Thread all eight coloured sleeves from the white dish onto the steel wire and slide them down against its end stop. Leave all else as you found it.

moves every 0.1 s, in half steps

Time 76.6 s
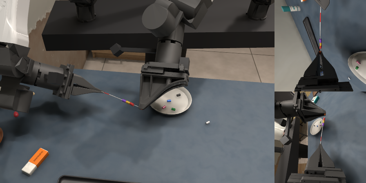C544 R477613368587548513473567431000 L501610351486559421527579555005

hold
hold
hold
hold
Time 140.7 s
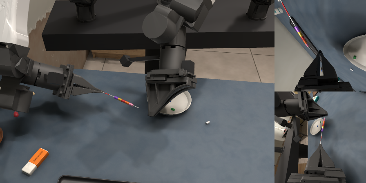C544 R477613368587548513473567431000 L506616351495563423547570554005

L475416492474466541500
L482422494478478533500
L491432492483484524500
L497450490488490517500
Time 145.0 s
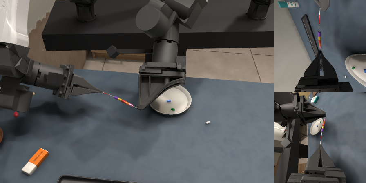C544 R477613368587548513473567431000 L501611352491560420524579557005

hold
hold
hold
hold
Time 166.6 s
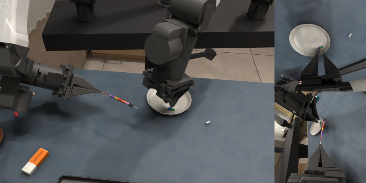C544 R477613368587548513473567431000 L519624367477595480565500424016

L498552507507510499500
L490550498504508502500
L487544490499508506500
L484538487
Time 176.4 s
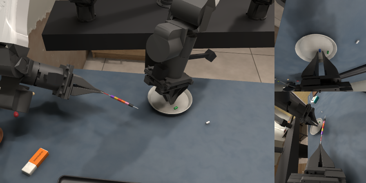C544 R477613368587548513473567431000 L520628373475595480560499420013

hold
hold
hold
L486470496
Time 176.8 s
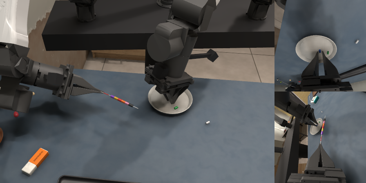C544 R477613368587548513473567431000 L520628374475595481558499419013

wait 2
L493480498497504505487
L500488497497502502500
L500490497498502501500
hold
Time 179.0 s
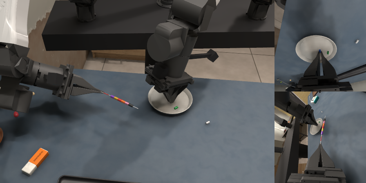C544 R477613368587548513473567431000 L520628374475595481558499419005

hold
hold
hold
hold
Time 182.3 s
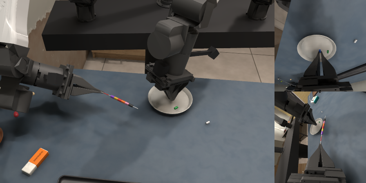C544 R477613368587548513473567431000 L521625374476595481560499420005

L478416463481424521500
L470440453478398527500
L464462442475382536500
L458476434474374544500
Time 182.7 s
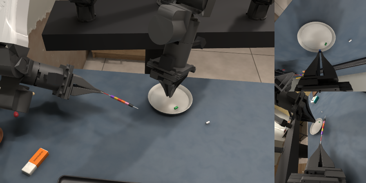C544 R477613368587548513473567431000 L518620370478591466586501449005

L458478431472370551500
L456470425469370558500
L452456418466370566500
L453444412462374574500
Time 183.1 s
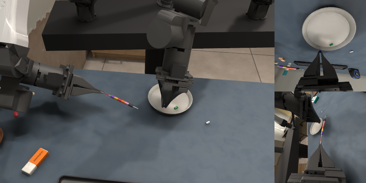C544 R477613368587548513473567431000 L514623363486585449599517501005

L454432411460376581500
L457422414457382583500
L458410418456390586500
L460402427457402583500
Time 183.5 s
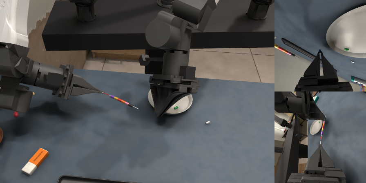C544 R477613368587548513473567431000 L510621355493574433578546542005

L464398439457414581500
L468398451459426574500
L471400464463438568500
L471404477467450557500
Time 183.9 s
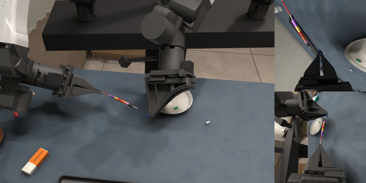C544 R477613368587548513473567431000 L506615351497563422546570555005

L473410488471464547500
L475418494476474537500
hold
L492444493485488520500
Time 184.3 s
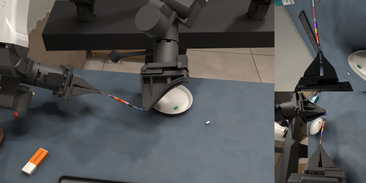C544 R477613368587548513473567431000 L503611351497557418531578554005

L498468491492492512500
L502482493496494508500
hold
L502484496497496505500
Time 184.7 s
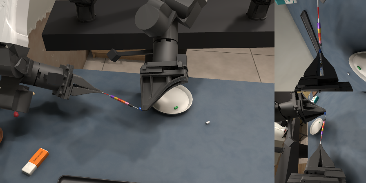C544 R477613368587548513473567431000 L503610350497557418528579554005

hold
hold
hold
hold
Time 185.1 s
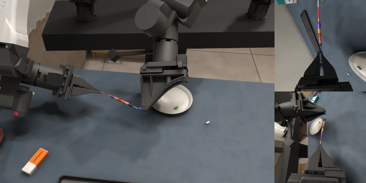C544 R477613368587548513473567431000 L503610350497557418528579554005

hold
hold
hold
hold
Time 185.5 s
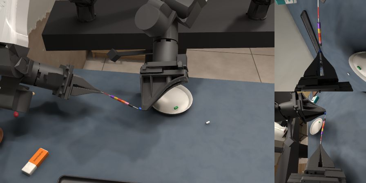C544 R477613368587548513473567431000 L503610350497557418528579554005

hold
hold
R501500504497498500500 L503486498496502495500
R501498504494496499500 L504488499496506488500
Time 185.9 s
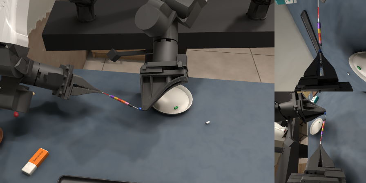C544 R477613368587548513473567431000 L503610350497557418529579554005

R501500504497498500500 L504488499496508488500
R501500504500498500500
hold
hold
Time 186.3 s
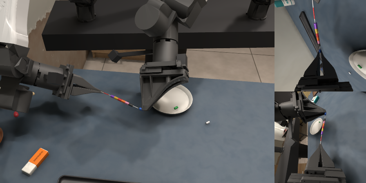C544 R477613368587548513474567430000 L503611351497557418533578553005

R500500503
hold
hold
hold
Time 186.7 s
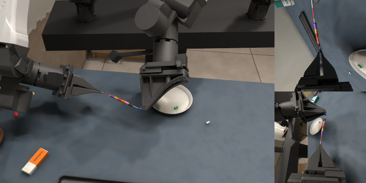C544 R477613368587548513474567430000 L503611351497557418534578553005

hold
hold
hold
L497486500497502500500
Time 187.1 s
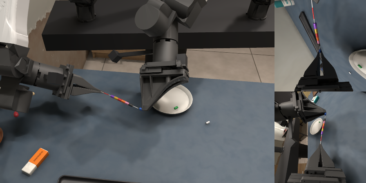C544 R477613368587548513474567430000 L503611351497557418534578553005

L493488503498506501500
L488488504500508503500
L485490507501510504500
L482490509505510506500
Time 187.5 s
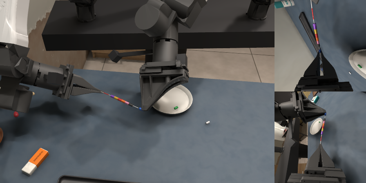C544 R477613368587548513474567430000 L503611351496557418535578553005

L480490511505512506500
L482490509
hold
L487488506501508504500
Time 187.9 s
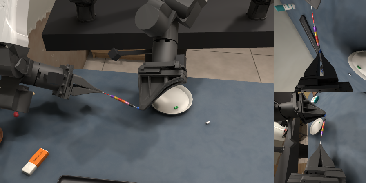C544 R477613368587548513474567430000 L501611352493559419535577553005

hold
hold
hold
L486484501499504508500
L482480499500504513500
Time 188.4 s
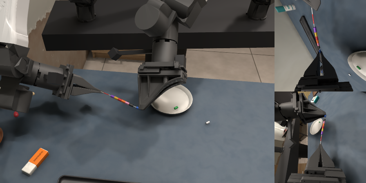C544 R477613368587548513474567430000 L501611352492559420535577553005

L479478499500504516500
L476476499499502518500
L476474499499502518500
L476474499499502518500
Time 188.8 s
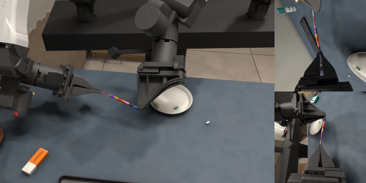C544 R477613368587548513474567430000 L500611352490560420533577554005

L476474499499504518500
L474474500499504518500
L474474500
L474474500498504517500
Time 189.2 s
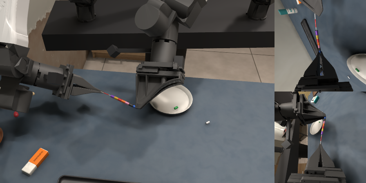C544 R477613368587548513474567430000 L499611353488560421532578555005

L476474499498504517500
L476474499498506517500
L476474499498506517500
L477474500
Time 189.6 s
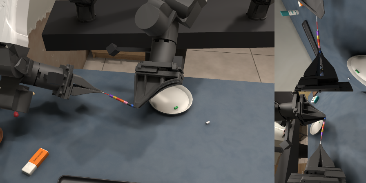C544 R477613368587548513474567430000 L498611353486561422530578555005

L479474499498504514500
L482476499
hold
hold
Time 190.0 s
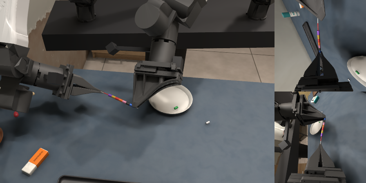C544 R477613368587548513474567430000 L497611354484561422530578555005

hold
hold
hold
hold
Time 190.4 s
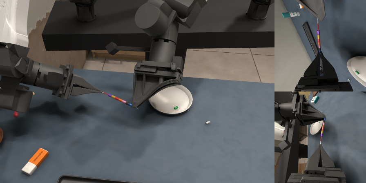C544 R477613368587548513474567430000 L497611354484561422530578555005

hold
hold
hold
hold
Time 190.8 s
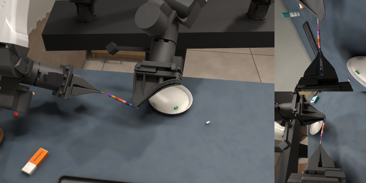C544 R477613368587548513474567430000 L497611354484561422530578555005

hold
hold
hold
hold
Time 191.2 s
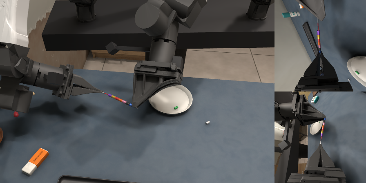C544 R477613368587548513474567430000 L497611354484561422530578555005

hold
hold
hold
hold
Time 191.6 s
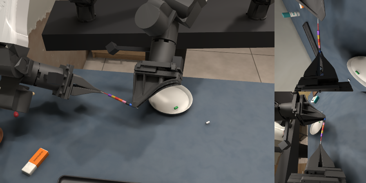C544 R477613368587548513474567430000 L497611354484561422530578555005

hold
hold
hold
hold
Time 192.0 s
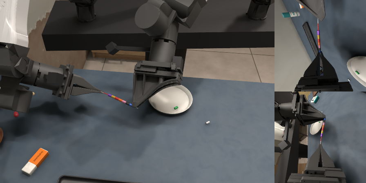C544 R477613368587548513474567430000 L497611354484561422530578555005

hold
hold
hold
hold
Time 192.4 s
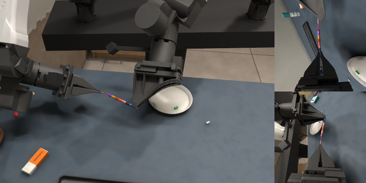C544 R477613368587548513474567430000 L497611354484561422530578555005

hold
hold
hold
hold
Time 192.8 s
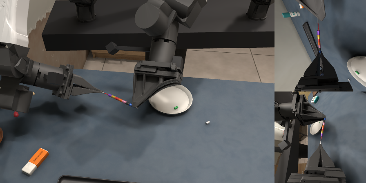C544 R477613368587548513474567430000 L497611354484561422530578555005

hold
hold
hold
L488476497497502512521
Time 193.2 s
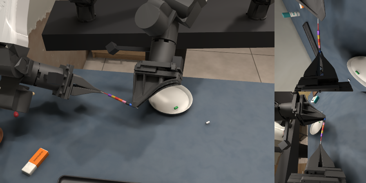C544 R477613368587548513474567430000 L497611354484561422530578555005

hold
hold
hold
L488478497
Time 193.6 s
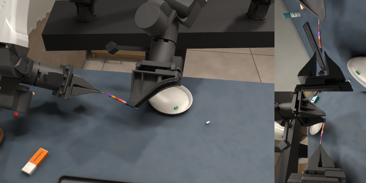C544 R477613368587548513474567430000 L497611354483561422529578555026

hold
hold
hold
hold
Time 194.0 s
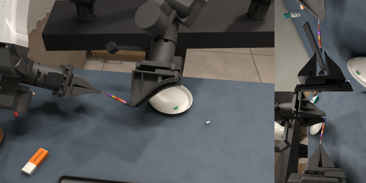C544 R477613368587548513474567430000 L497611354483561422529578555026

hold
L507456505496502511500
L526440513495506507500
L539444520499526483500
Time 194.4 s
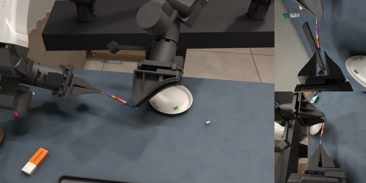C544 R477613368587548513474567430000 L499611355483562423530577556026

R500502503 L546456522503550456500
L543496522510574433500
L546552535521592414486
L543572547526606408500
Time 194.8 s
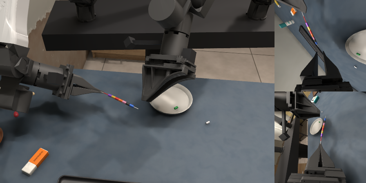C544 R477613368587548513474567430000 L504608356480567429561566545012

L542582556526614408500
L550590562529620408500
L562586568530624412500
L568570563529628418500
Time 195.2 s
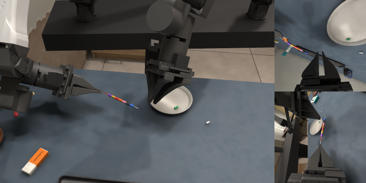C544 R477613368587548513474567430000 L508615360477580444594533509012

L571550556527632428500
L571538551526634436500
L570536549525636444500
L563540544525628454500
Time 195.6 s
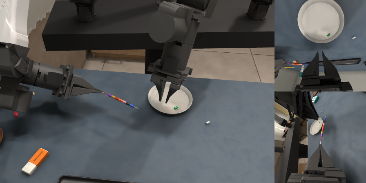C544 R477613368587548513474567430000 L516617363475589462590507458012

L558548541524616463500
L552564543526596472500
L550574547525574477500
L539566543523552484500
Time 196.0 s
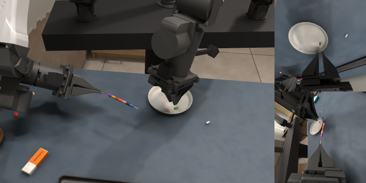C544 R477613368587548513474567430000 L522622367476595479566500425012

L527552534
hold
hold
hold
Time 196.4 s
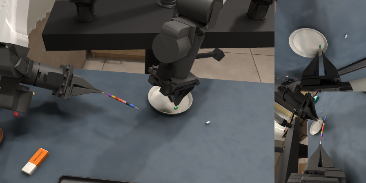C544 R477613368587548513474567430000 L523623368475595482559500419012

L511544517512508496500
L507552512509510498500
L505560509507512499500
L503564507504514499500
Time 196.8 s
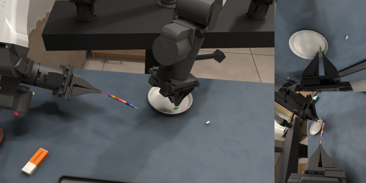C544 R477613368587548513474567430000 L523625368476596484557500418012

L502562503503514500500
L500556500501514502500
hold
L497540500502508503500
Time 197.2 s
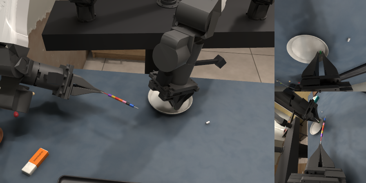C544 R477613368587548513474567430000 L523629368475596484554500416012

hold
hold
hold
hold
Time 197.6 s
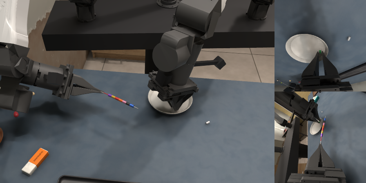C544 R477613368587548513474567430000 L523629368474595483553500415012

hold
L503520500503504500488
L503506498500504500500
L503502498
hold
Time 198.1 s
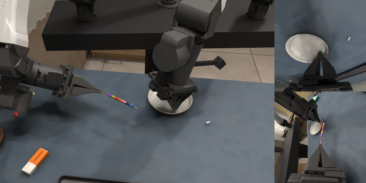C544 R477613368587548513474567430000 L523628368474595483553499415005

L502502499500502500500
hold
hold
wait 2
L502474499
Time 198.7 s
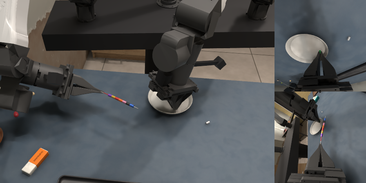C544 R477613368587548513474567430000 L523628368474595483553499415005

L500446497498500501500
L498420494494484502500
L490400488489464506500
L480414478484432512500
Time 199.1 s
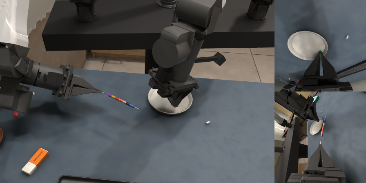C544 R477613368587548513474567430000 L522625368475595482557499418005

L474432467478404520500
L463448458474382528500
L454464449470372537500
L449476446469366545500
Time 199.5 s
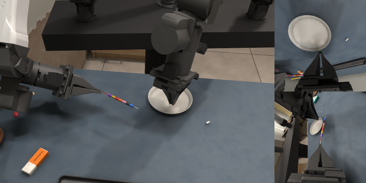C544 R477613368587548513474567430000 L519621365480592465588501452005

L448474439467366555500
L448464432463366563500
L447446424459366571500
L445428416454370580500
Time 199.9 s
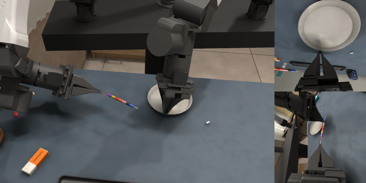C544 R477613368587548513474567430000 L516625361488586450599514500005

L445416416451374586500
L450410422452384587500
L455406431453394589500
L461402442455406585500
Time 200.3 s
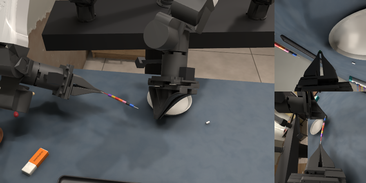C544 R477613368587548513474567430000 L510621353494572431574549545005

L464398452457418581500
L466396463459432574500
L467396475463444566500
L469402487467458555500
